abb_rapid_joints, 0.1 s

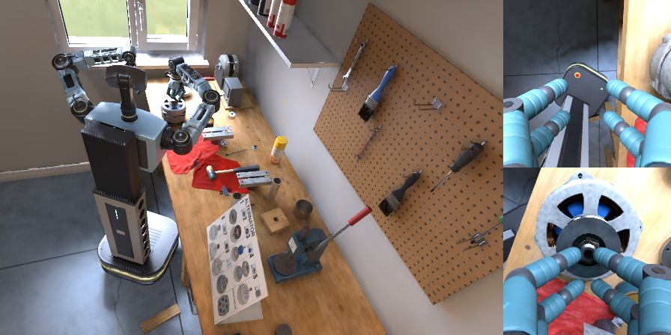R joints 105 15 -89 77 103 -96 87, 500 -24 161, 2 2 -100, 91 -43 1, 11, tips 19 -13 129, 19 14 128, -19 11 129, -19 -10 129. L joints 114 51 -88 114 -69 103 6, 396 180 200, 2 2 -100, 51 -86 0, 36, tips 19 26 131, 19 -26 131, -19 -26 131, -19 25 131. Torso joints 675. Base. Camera -919 -617 1281, 69 3 -72, 24 -95 19
T_ROB_R: MoveAbsJ [105.0,15.4,-89.5,76.7,102.7,-96.1,87.4], vmax, fine, tool0;
T_ROB_R: g_MoveTo 10.6;
T_ROB_R: Set_thumb [18.7,-13.0,129.4];
T_ROB_R: Set_index [18.6,13.8,128.2];
T_ROB_R: Set_middle [-18.6,11.4,129.0];
T_ROB_R: Set_ring [-18.6,-10.5,128.9];
T_ROB_L: MoveAbsJ [114.1,51.4,-87.9,113.8,-68.7,103.1,5.5], vmax, fine, tool0;
T_ROB_L: g_MoveTo 36.1;
T_ROB_L: Set_thumb [18.6,26.2,130.8];
T_ROB_L: Set_index [18.6,-26.2,131.0];
T_ROB_L: Set_middle [-18.6,-25.7,130.9];
T_ROB_L: Set_ring [-18.6,25.4,131.1];
Set_torso [674.6];
Set_base [0.0,0.0,0.0];

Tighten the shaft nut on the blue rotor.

T_ROB_R: MoveAbsJ [104.0,14.5,-90.7,75.7,102.7,-96.0,90.2], vmax, fine, tool0;
T_ROB_R: g_MoveTo 0.0;
T_ROB_R: Set_thumb [18.7,-7.5,127.4];
T_ROB_R: Set_index [18.6,1.8,125.7];
T_ROB_R: Set_middle [-18.6,3.7,125.9];
T_ROB_R: Set_ring [-18.6,-2.3,125.9];
T_ROB_L: MoveAbsJ [114.1,51.2,-87.9,113.2,-68.7,103.3,5.2], vmax, fine, tool0;
T_ROB_L: g_MoveTo 35.9;
T_ROB_L: Set_index [18.6,-26.0,131.0];
T_ROB_L: Set_middle [-18.6,-25.5,131.2];
T_ROB_L: Set_ring [-18.6,24.8,130.4];
Set_torso [673.3];
Set_base [0.0,-0.1,0.0];
